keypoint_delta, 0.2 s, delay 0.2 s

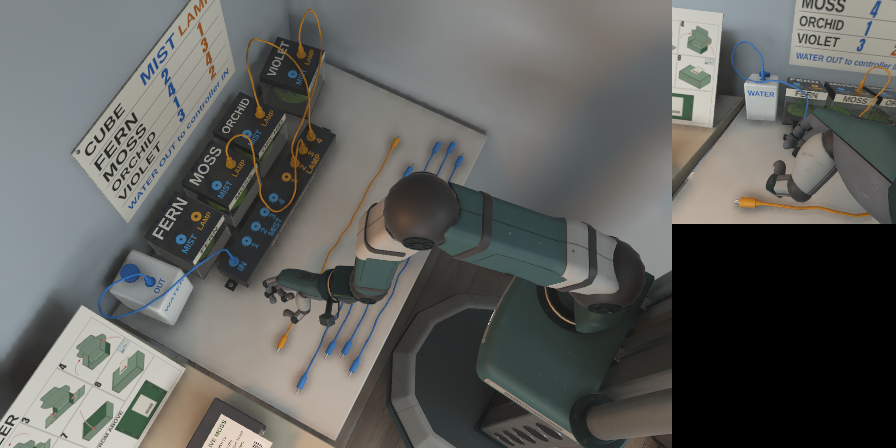R -98 1266 309, -42 82 -40, -73 -4 69, 12, tips 17 28 107, 17 66 108, 6 43 74. Base. Camera 1361, 1 93 37, 100 -2 0

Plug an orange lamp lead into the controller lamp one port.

R513550487519507500509507503t500500500m500500500 B500500500
